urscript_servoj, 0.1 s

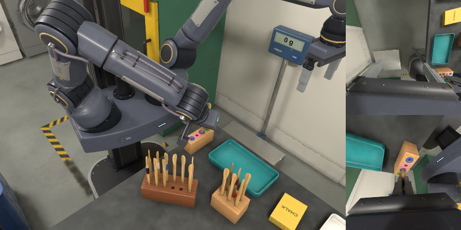R joints -24 41 10 96 14 55 82, 359 107 89, -33 47 -82, -81 -58 0, 7. L joints 6 23 -7 62 -17 90 -13, 499 391 233, 0 0 -100, 0 -100 0, 110. Torso joints 418. Camera 834 -291 666, -64 39 -66, 52 85 0
servoj([-0.4206, 0.7212, 0.1806, 1.6744, 0.2411, 0.9685, 1.4229]) # right
rq_move(240) # right
servoj([0.0995, 0.4064, -0.1237, 1.0863, -0.2931, 1.5751, -0.2238]) # left
rq_move(0) # left
set_torso([0.418])

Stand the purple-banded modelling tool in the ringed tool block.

servoj([-0.4143, 0.7411, 0.1764, 1.6907, 0.2389, 0.9345, 1.4057]) # right
rq_move(254) # right
